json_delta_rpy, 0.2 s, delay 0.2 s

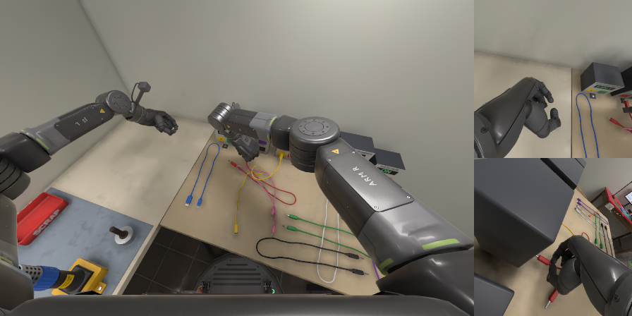R 525 -41 826, 5 5 -100, -32 -94 -6, 0, tips 17 38 107, 19 52 109, 7 45 63, -10 42 56, -22 42 51. L 583 244 911, -23 -63 -74, -94 -7 34, 5, tips 17 -33 106, 18 -61 107, 6 -43 74, -10 -40 66, -22 -39 59. Base. Head 0 50. Camera 88 3 1383, 61 0 -79, 0 -100 0

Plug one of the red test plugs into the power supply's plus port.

{"right": {"position": {"x": 2.8, "y": -1.0, "z": 0.8}}}
